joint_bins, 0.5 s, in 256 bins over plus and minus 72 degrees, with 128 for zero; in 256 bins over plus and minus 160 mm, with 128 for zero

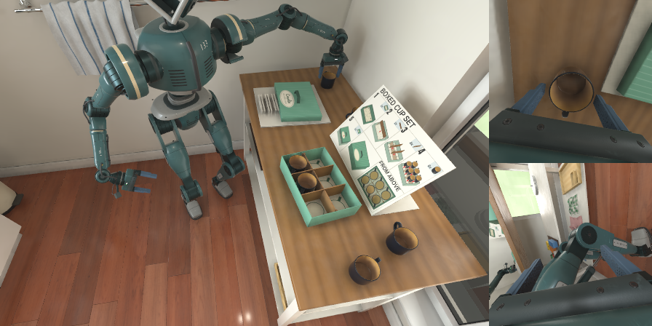R joints -47 23 20 79 -71 72 -46, 105 -315 608, 40 77 -50, -17 -47 -86, 110. L joints 73 98 -101 50 -69 70 -82, 188 774 842, 1 0 -100, -50 -87 0, 92. Torso joints 366. Base. Camera 918 -335 1616, -50 36 -78, 58 81 0

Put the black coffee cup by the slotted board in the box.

128 128 128 128 128 128 128 255 128 128 127 128 129 128 128 139 128 128 128 128
